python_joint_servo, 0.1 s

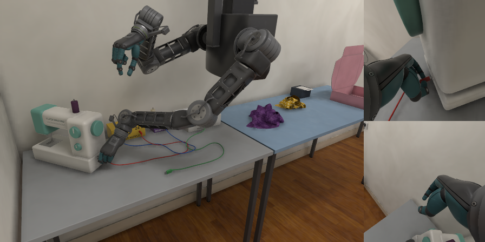R joints 67 0 -54 100 29 -91 41, 520 147 1259, 21 13 -97, 84 49 25, 10, tips 15 29 124, 15 65 126, 7 43 74, -10 40 66. L joints 37 -3 -57 56 -11 -73 112, 619 -4 826, 24 -21 -95, -65 -76 0, 0, tips 16 -35 106, 19 -56 108, 7 -45 63, -11 -43 56. Torso joints 457. Base. Camera 659 990 1443, -35 -85 -40, -93 38 1
right.servo_j([1.167, 0.009, -0.939, 1.750, 0.509, -1.582, 0.711])
right.gripper.move(0.010)
right.move_thumb(0.015, 0.029, 0.124)
right.move_index(0.015, 0.065, 0.126)
right.move_middle(0.007, 0.043, 0.074)
right.move_ring(-0.010, 0.040, 0.066)
left.servo_j([0.651, -0.049, -1.000, 0.978, -0.197, -1.274, 1.960])
left.gripper.move(0.000)
left.move_thumb(0.016, -0.035, 0.106)
left.move_index(0.019, -0.056, 0.108)
left.move_middle(0.007, -0.045, 0.063)
left.move_ring(-0.011, -0.043, 0.056)
torso.move(0.457)
base.move(0.000, 0.000, 0.000)

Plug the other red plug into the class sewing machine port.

right.servo_j([1.169, 0.009, -0.937, 1.747, 0.511, -1.582, 0.708])
right.move_thumb(0.015, 0.028, 0.124)
right.move_index(0.015, 0.065, 0.125)
right.move_middle(0.006, 0.043, 0.074)
right.move_ring(-0.010, 0.041, 0.065)
left.servo_j([0.676, -0.076, -1.004, 0.935, -0.190, -1.274, 1.971])
left.move_thumb(0.020, -0.056, 0.093)
left.move_index(0.023, -0.036, 0.093)
